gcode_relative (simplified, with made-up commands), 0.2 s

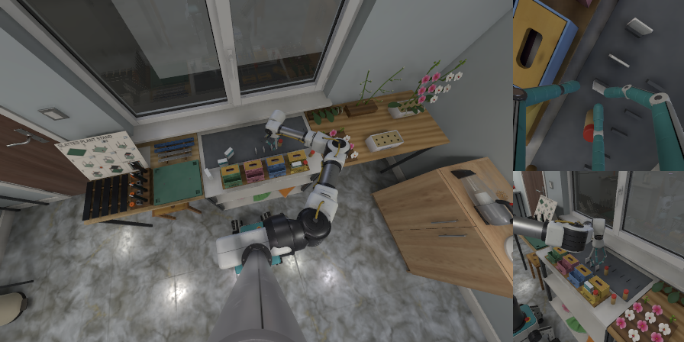R 616 -267 848, 0 1 -100, 100 1 0, 33, tips 0 -38 199, 14 8 199, -14 8 199. Base. Camera 38 -21 1930, 35 -8 -93, -22 -97 0

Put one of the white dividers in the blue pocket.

G91 G1 X-1.5 Y1.7 Z-14.4 A0.0 B0.0 C0.0 S33.6
